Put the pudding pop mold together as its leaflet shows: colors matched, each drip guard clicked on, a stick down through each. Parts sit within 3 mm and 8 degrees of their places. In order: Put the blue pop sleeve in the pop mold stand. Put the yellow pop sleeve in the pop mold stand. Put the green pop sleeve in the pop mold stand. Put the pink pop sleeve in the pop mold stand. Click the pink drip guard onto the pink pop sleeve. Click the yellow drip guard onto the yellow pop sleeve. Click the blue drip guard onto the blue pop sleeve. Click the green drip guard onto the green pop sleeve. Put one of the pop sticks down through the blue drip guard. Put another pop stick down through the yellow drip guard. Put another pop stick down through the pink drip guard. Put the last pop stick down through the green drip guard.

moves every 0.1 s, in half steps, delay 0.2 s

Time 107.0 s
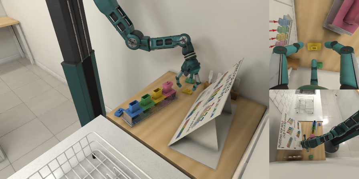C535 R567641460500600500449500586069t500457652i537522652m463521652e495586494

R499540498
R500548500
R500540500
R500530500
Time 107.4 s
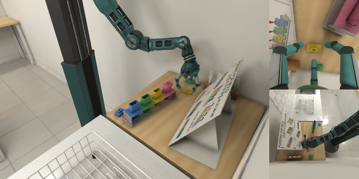C535 R566647460500600501449499586069t500457652i537522652m463521652e494587494

R498522501
R500510500
R500504500
hold
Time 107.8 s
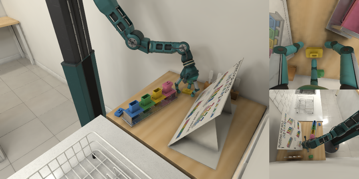C535 R566652460500600500449500586069t500457652i537522652m463521652e495586494

Rt500503500i498499500m502499500
Rt500508500i493496500m507496500
Rt500512500i490494500m510494500
Rt500512500i490494500m510494500
Rt500512500i490494500m510494500
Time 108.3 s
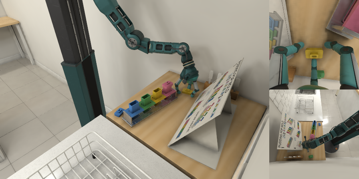C535 R566653460500600500449500586060t500462652i534519652m467519652e495586494

Rt500510500i490494500
Rt500503498i495497498m507496497
Rt500507496i490494495m515491493
Rt500511494i486492492m521488490
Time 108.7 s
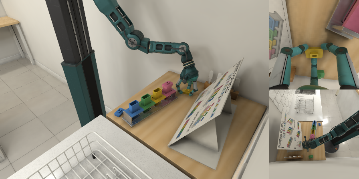C535 R566652460500600500449500586042t500473653i525514653m472516654e495586494

Ri486493493
Ri488494495
Ri489494495m519489492
hold
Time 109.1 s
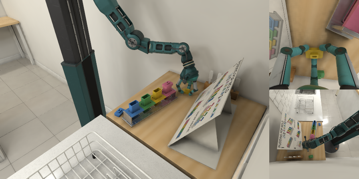C535 R566653460500600500449500586038t500475651i521512650m472516653e495586494

R500496500499502498500
R499480498498514497500
R498462497497532495500
R496454493497554492500
R493456490497572488500
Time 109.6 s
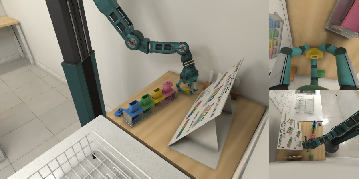C535 R566650460502600499455501589038t500475651i521512650m472516653e494587495

R492458484497584485500
R491458480499586484500
R490458478502586484500
R489460476504586485500
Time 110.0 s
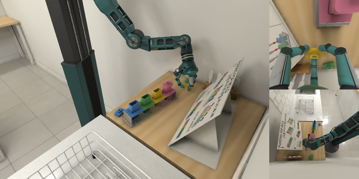C535 R565641457510599495505505600038t500475651i521512650m471516653e497585495

R489460476506584484500
R489462476508582480500
R487462477506570467500
R486462476501560451500
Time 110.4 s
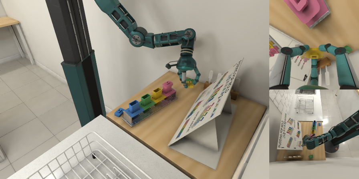C535 R563633452517598489561498579038t500475651i521512650m471516653e501581492

R483464478501554441500
R484464480505554436500
R485466481511556437500
R488468482517558440500
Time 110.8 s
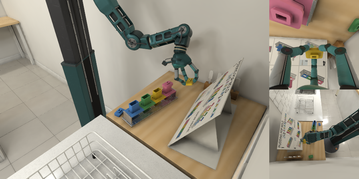C535 R561626448540589480583474550038t500475651i521512650m471516653e493587491

R489470481527560443500
R492472481532562447500
R490474482537562451500
R489474483542560455500
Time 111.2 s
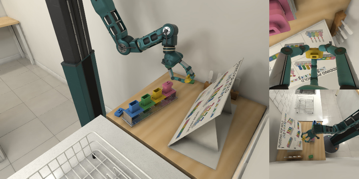C535 R559617443565567465573432505038t500475651i521512650m471516653e480594492

R486476483547560459500
R485480481552560462500
R482488484556560469500
R475494485558558475500
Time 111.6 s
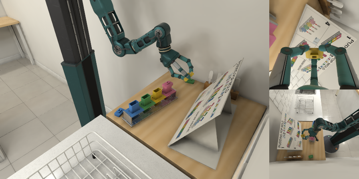C535 R556612440567558455540420456038t500475651i521512650m471516653e476595490

R470500489561556483500
R467504491564556488500
R466508492566556494500
R462510494565556499500
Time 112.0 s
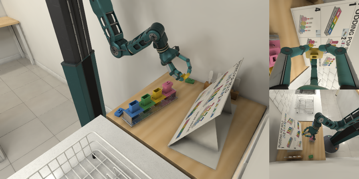C535 R551611437558568455501444417038t500475651i521512650m471516653e474594485

R459512494565558507500
R457514493562560513500
R456514492558560521500
R454514493552562527500
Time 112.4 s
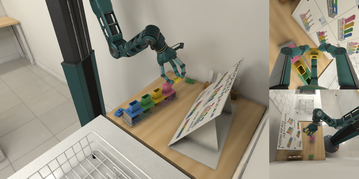C535 R543614436541586470464485408038t500475651i521512650m471516653e473593480

R453516495546566532500
R453516495537570530500
R456514496526574524500
R458512495517576515500
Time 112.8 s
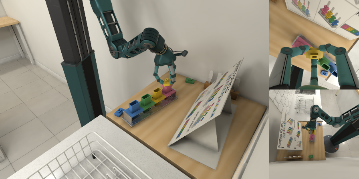C535 R532618435514599491427504432038t500475651i521512650m471516653e474590475

R464512498510568510500
R471510500504554507500
R484506501502530503500
R494502499501512502500
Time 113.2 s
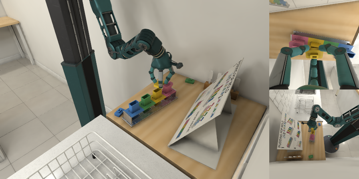C535 R524620435501600499403501476038t500475651i521512650m471516653e470593478

hold
hold
R503516501504498502500
R503530501507498507500
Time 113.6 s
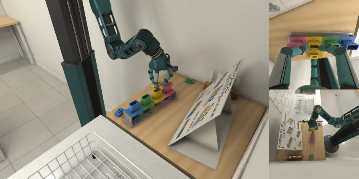C535 R523621435500600500401500485038t500475651i521512650m471516653e470593479

R503532501507500507500
R502524499505500504500
R502520499
R500514500
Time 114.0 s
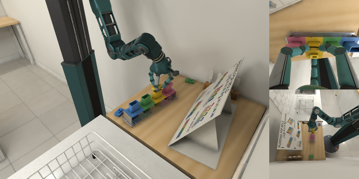C535 R523626435496600504401497485038t500475651i521512650m471516653e471593478

R498512501
R498512501
R500508500
hold
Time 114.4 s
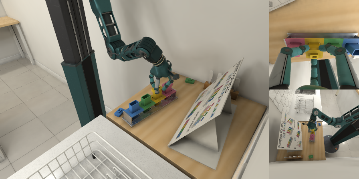C535 R523629435496600505401497484038t500475651i521512650m471516653e470593479

hold
hold
R500508500t500511495i486492493m523487489
R500516500t500517492i480488488m530483484
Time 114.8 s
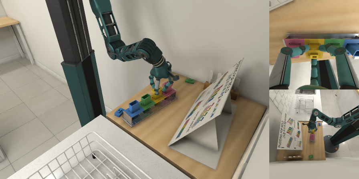C535 R523630435496600505401497484038t500475651i521512650m471516653e470593479

R498518501t500517492i479488488
R498522501m531482484
R498526501
R500528500t500510495i485491491
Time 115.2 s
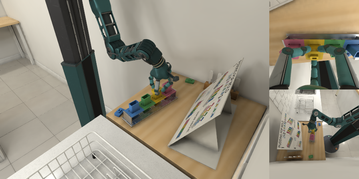C535 R523631435497600505401498484031t500482648i516509647m470518652e470593479

Ri485491492
hold
hold
R499506503
R498492504t500509496i486492493
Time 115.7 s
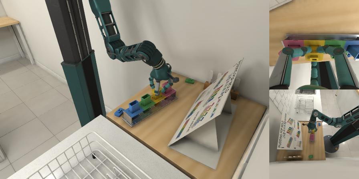C535 R523632434497600505401498484030t500483647i515508646m469518652e470593479

R498490501t500502500i494496498m525486490
Rt500488504i508505503m509495497
Rt500479505i518511505m497502500
Rt500478504i520511505m496503500
